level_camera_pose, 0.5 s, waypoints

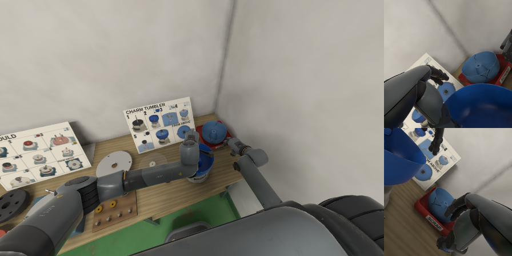R 221 653 410, 1 95 31, -40 -28 87, 46, tips 17 15 123, 26 78 124, 6 78 124, -13 40 67. L 13 588 404, 1 97 26, -4 26 -97, 96, tips 15 10 121, 29 -106 123, 6 -107 125, -13 -40 66. Base. Head -14 49. Camera 770, 0 75 66, 100 0 0
R555663352501595531460472587046t500500500i500500500m500500500r500500500 L503647351501597526496526403096t500500500i500500500m500500500r500500500 B500500500 E500500

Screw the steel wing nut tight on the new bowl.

Rm500499500r500500499 L513647347501597526496526404096t503497501
